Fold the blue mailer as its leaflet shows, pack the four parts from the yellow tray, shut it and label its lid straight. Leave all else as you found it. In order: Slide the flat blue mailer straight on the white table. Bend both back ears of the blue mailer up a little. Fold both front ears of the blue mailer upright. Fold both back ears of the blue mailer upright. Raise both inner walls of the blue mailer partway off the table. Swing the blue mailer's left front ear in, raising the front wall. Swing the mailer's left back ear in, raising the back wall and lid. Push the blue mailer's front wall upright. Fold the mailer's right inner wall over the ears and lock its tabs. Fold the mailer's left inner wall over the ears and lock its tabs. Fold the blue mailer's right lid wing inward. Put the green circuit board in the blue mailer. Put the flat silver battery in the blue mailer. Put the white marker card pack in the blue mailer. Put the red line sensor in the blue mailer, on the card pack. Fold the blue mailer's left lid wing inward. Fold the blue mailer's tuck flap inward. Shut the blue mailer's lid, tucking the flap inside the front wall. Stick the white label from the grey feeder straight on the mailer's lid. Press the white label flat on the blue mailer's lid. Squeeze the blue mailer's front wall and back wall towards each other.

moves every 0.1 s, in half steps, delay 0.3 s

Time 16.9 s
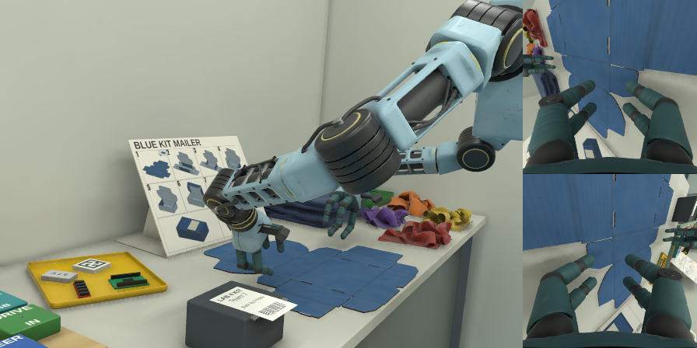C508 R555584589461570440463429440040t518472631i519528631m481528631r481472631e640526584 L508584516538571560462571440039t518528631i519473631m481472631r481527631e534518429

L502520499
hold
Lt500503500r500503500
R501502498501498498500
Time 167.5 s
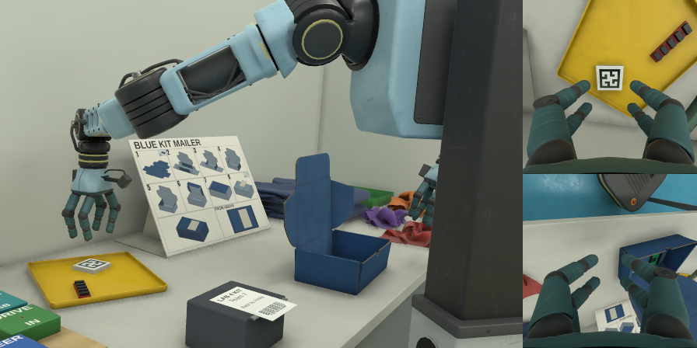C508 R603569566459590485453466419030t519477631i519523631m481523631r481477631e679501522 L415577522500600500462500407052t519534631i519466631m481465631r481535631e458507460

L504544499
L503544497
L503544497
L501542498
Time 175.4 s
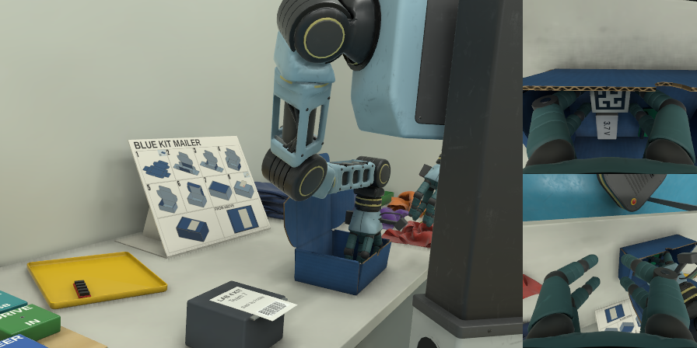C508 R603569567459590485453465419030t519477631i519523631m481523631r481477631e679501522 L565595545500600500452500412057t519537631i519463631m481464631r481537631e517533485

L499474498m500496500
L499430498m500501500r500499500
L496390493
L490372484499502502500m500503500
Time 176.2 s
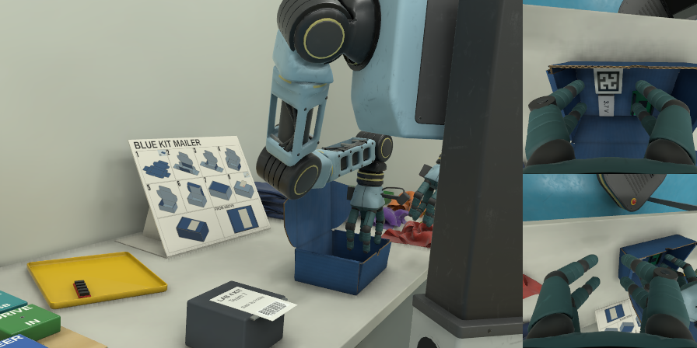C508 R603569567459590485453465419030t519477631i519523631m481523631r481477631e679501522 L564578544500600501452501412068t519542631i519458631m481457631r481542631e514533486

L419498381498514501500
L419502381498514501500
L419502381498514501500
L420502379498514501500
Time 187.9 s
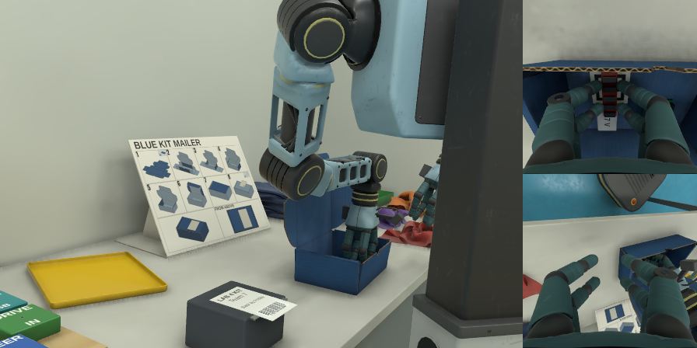C508 R603569566459590485453465419030t519477631i519523631m481523631r481477631e679501522 L563592546500600500452500412021t519518631i519481631m481482630r481519631e516533485

L499436498m500503500
L493400489t500499500i500501500m500502500r500498500
L482386471502500501500t500494499i500510498m500508498r500491498
L465406443504500501500t500498500i500503500m500503500r500497500
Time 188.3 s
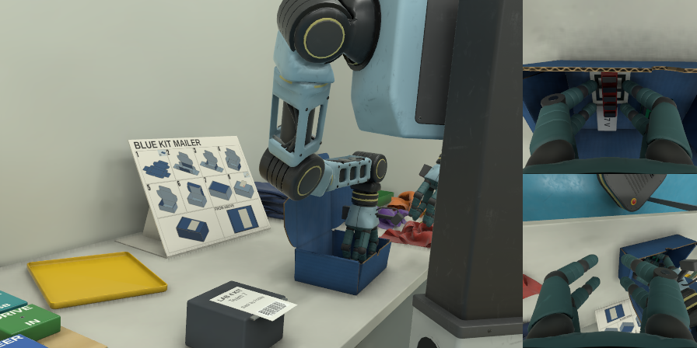C508 R603569567459590485453465419030t519477631i519523631m481523631r481477631e679501522 L563592546500600500452500412033t519524631i519475631m481472631r481523631e515533485

L447440415506500502500t500501500m500501500r500503500
L431472396506500502500r500505501
L424490385506500502500
L421494382506500502500
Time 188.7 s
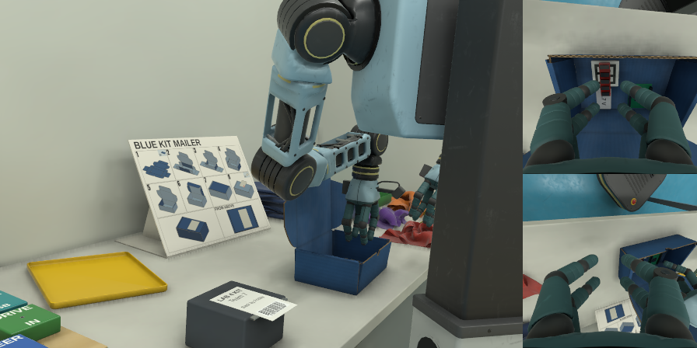C508 R603569567459590485453465419030t519477631i519523631m481523631r481477631e679501522 L560575543500600502452502412026t518521630i519479630m481478630r481519630e511534484

L423496381508500502500i500499500
L423494381508500502500
L423496381508500502500
L433496398
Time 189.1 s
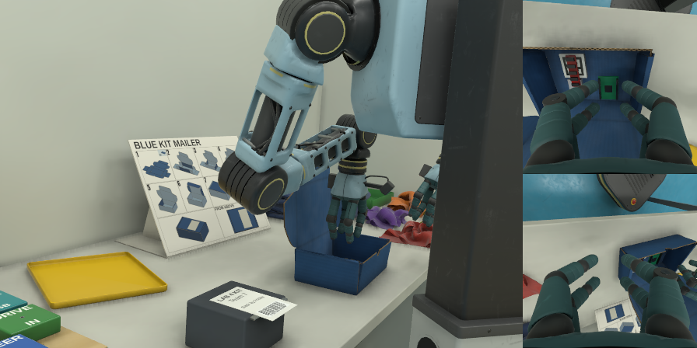C508 R603569566459590485453465419030t519477631i519523631m481523631r481477631e679501522 L548571525500600507452506412030t518524631i519477631m481477631r481523631e497537468

L457498435
L480498469499500502500
hold
hold
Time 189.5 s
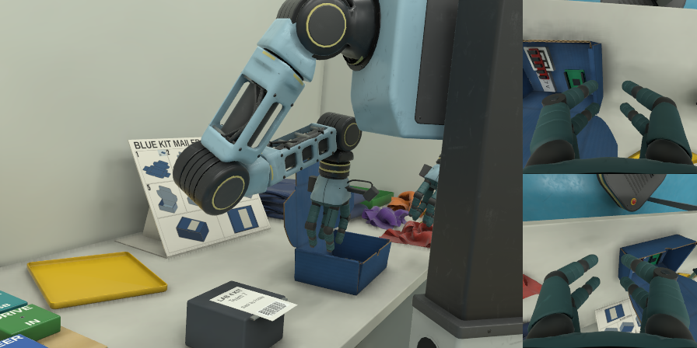C508 R603569566459590485453465419030t519477631i519523631m481523631r481477631e679501522 L536570506499599513452511413031t518524631i519476631m481477631r481523631e481533449

L501500498
hold
L499500498 B500500501
R499498496 L498500499 B500499502
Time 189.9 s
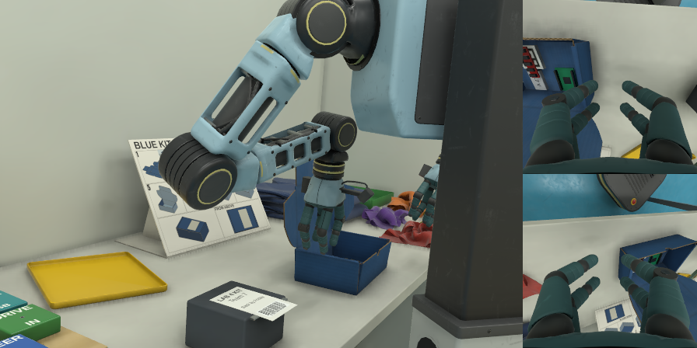C508 R603569567459590485453465419030t519477631i519523631m481523631r481477631e679501522 L533570502498599513452510413031t518524631i519476631m481477631r481523631e478531445

R501500496500502500500 L496500501 B500497503
R502500494 L496500501500502500500 B499496504
R504500495500504500500 L496500501 B499496506
R502498492 L496498501500504500500 B499495507
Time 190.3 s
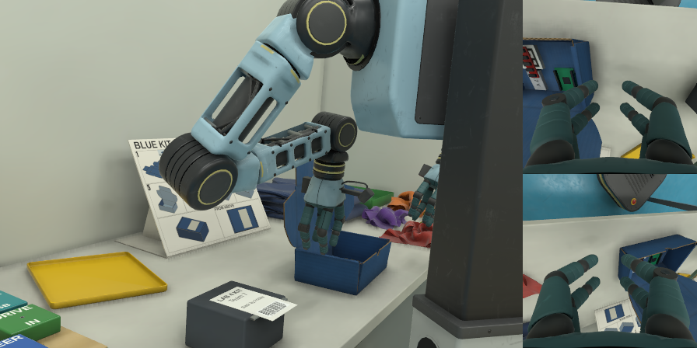C508 R603569566459590485454466418030t519477631i519523631m481523631r481477631e679501523 L533570502498599513452510413031t518524631i519476631m481477631r481523631e478531445

R500498492500504500500 L493498502500504500500 B500494508
R500498494500504500500 L493500504500506500500 B499494509
R502500492500506500500 L493500504 B499493510
R503498490 L491500503500506500500 B499492512
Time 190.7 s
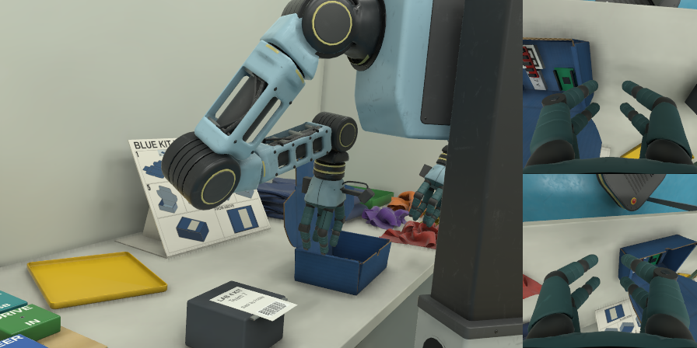C508 R603569566459590485453465419030t519477631i519523631m481523631r481477631e680501524 L533570502498599512453510413031t518524631i519476631m481477631r481523631e479530444

R505498489500506500500 L491500503500506500500 B499491513
R505498489500506500500 L490500505500506500500 B499490514
R503500489500508500500 L488500507500506500500 B499489514
R503500489500508500500 L488498507500508500500 B499489515
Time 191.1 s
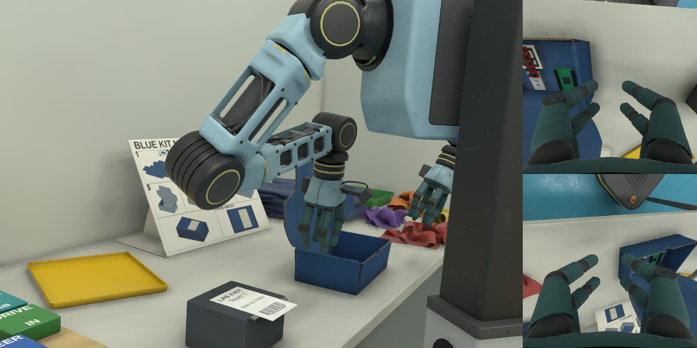C508 R603569566459590485453466419030t519477631i519523631m481523631r481477631e682500526 L533570502498599512453510413031t518524631i519476631m481477631r481523631e481530442

R505500489500508500500 L488498507500508500500 B498489516
R504498487500508500500 L486500506502508501500e484488505 B498488518
R505498485500508500500 L486500506502508501500 B498487519
R505498485500508500500 L485500508500510500500 B499486519
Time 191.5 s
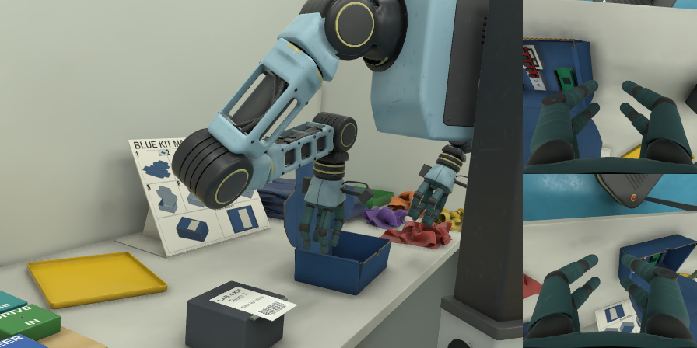C508 R603569567459590486453466419030t519477631i519523631m481523631r481477631e685499530 L533570502498599512453510413031t518524631i519476631m481477631r481523631e484529439

R507500485500508500500 L484500510500510500500 B499485520
R507500485500510500500 L483500509500510500500 B498485521
R507500483500510500500 L482500511500510500500 B498485521
R506498481500512500500 L483498509501510498500 B498485522
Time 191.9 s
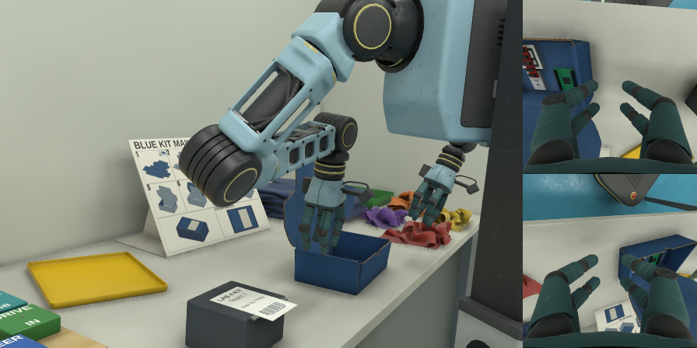C508 R603569566459590485453466418030t519477631i519523631m481523631r481477631e687498535 L533570502498599513453510413031t518524631i519476631m481477631r481523631e487527436

R506498481500510500500 L483498509500512500500 B498484523
R507498483500510500500 L482500511500512500500 B498483523
R507498483500510500500 L482500511502512501500 B498483523
R507500483500512500500 L482500511502510501500 B498483524
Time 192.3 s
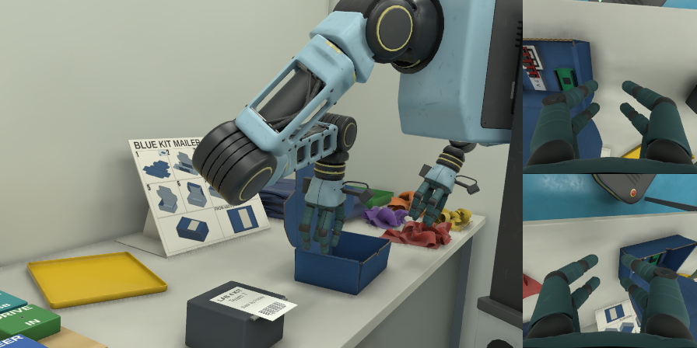C508 R603569566459590485453466418030t519477631i519523631m481523631r481477631e690496541 L533570502498599512453510413031t518524631i519476631m481477631r481523631e493525432

R505500483500512500500 L480498511500512500500 B498482525
R506498479500512500500 L480498511500512500500 B498482525
R508498481500512500500 L479500513500512500500 B498482525
R508500481500512500500 L481500513500512500500 B498482526
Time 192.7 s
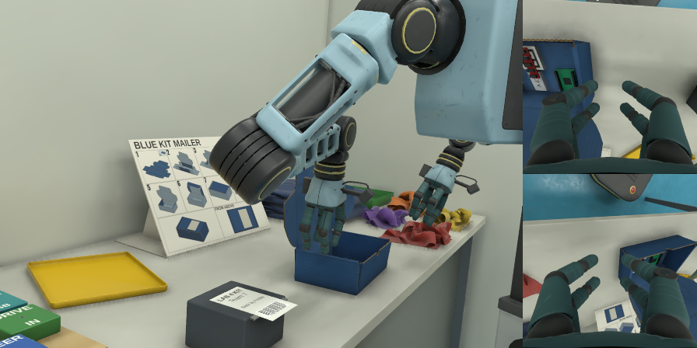C508 R603569567459590486454466418030t519477631i519523631m481523631r481477631e693494548 L534570502499599513452510413031t518524631i519476631m481477631r481523631e499524428

R506500481500512500500 L480500511500512500500 B498482526
R508498481499512502500 L479498513500512500500 B498482526
R508498481500512500500 L479498513502512501500 B498481526
R508498480500512500500 L479500513502512501500 B498481526
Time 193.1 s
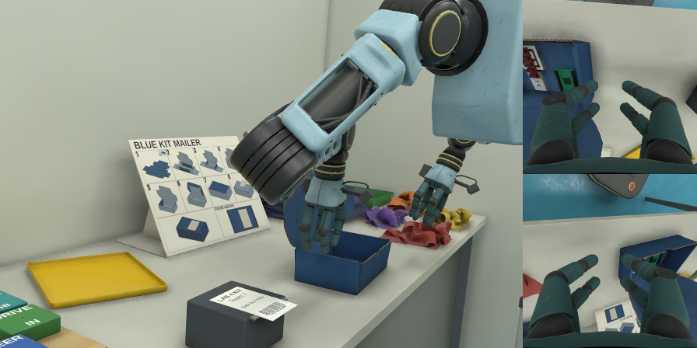C508 R603569567459590486453466418030t519477631i519523631m481523631r481477631e695492556 L534570502499599512453510413031t518524631i519476631m481477631r481523631e506522424

R508500481500512500500 L479500513500512500500 B498482526
R508500481500512500500 L479500513500512500500 B498482525
R506500481500512500500 L480500511500512500500 B498482525
R508500480500512500500 L480498511502512501500 B498482525
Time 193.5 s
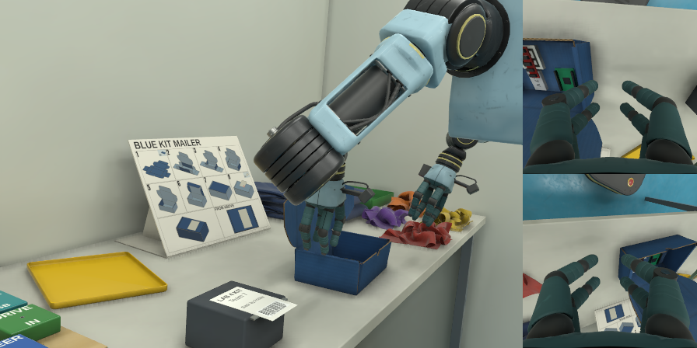C508 R603569567459590485454466418030t519477631i519523631m481523631r481477631e696490565 L534570502499599513453510413031t518524631i519476631m481477631r481523631e515521421

R508498481500512500500 L482498511500512500500 B498482526
R508498481500512500500 L480498511500512500500 B498482525
R508498481500512500500 L482500511500512500500 B498482524
R508500481500512500500 L481500513502512501500 B498483524
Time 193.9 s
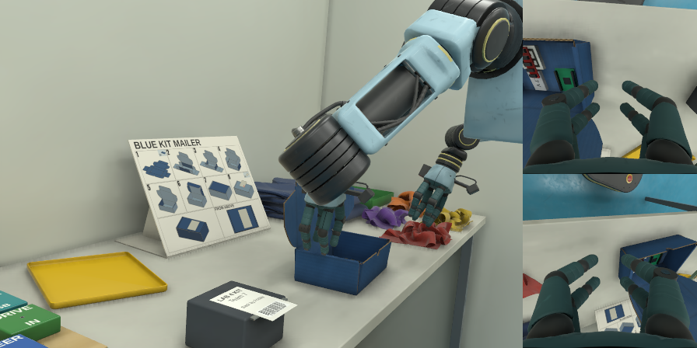C508 R603569567459590486454466418030t519477631i519523631m481523631r481477631e696489574 L533570502499599512453510413031t518524631i519476631m481477631r481523631e523521420

R508500481500512500500 L482500511502512501500 B498483524
R505498483500510500500 L482498511502512501500 B498484523
R507498483500510500500 L483498509500510500500 B498484522
R507498483500510500500 L484500510500510500500 B498485521
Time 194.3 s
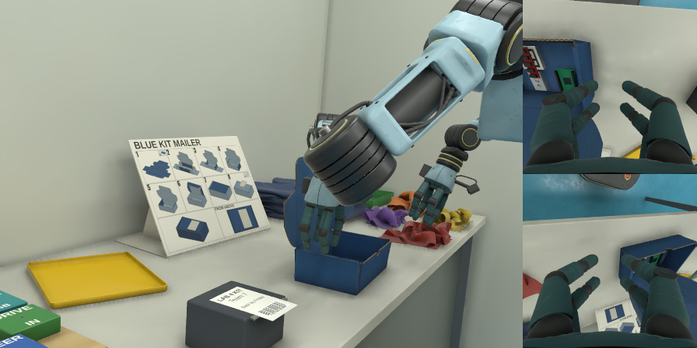C508 R603569567459590486453466418030t519477631i519523631m481523631r481477631e695488583 L534570502499599512453510413031t518524631i519476631m481477631r481523631e531520419

R507500483500510500500 L484500510500510500500 B498485521
R507500485500510500500 L484500510499510502500 B498486520
R505500485500510500500 L485498508499510502500 B499486520
R507500485500510500500 L485498508499508502500 B499487519
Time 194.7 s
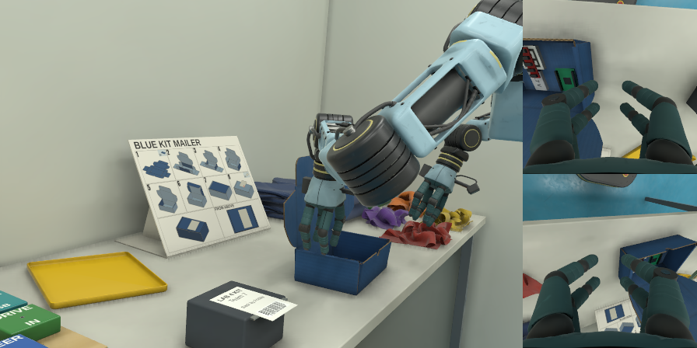C508 R603569567459590486453466418030t519477631i519523631m481523631r481477631e694487591 L533570502499599513452511413031t518524631i519476631m481477631r481523631e538520419

R505498485500508500500 L487500509502508501500 B499487518
R506498487500508500500 L488500507502508501500 B498488517
R506498487500508500500 L490500505500508500500 B498489516
R506500487499508502500 L490498505500508500500 B498489515
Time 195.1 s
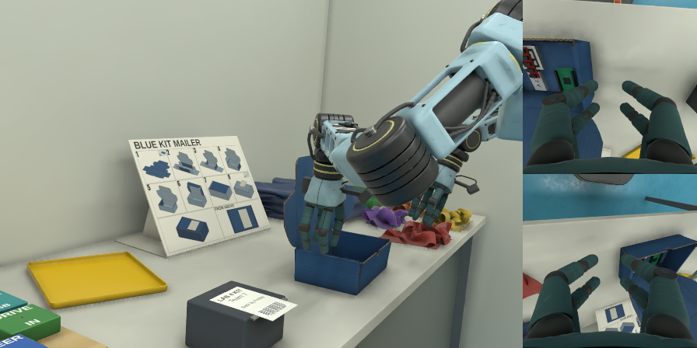C508 R603569567459590486453466419030t519477631i519523631m481523631r481477631e691487598 L533570502499599512452510413031t518524631i519476631m481477631r481523631e544520420

R504500487500506500500 L490498505500506500500 B499490514
R505500491500506500500 L490500505500506500500 B499491513
R505498491500506500500 L490500505500506500500 B499492511
R503498490 L491500503 B499492510
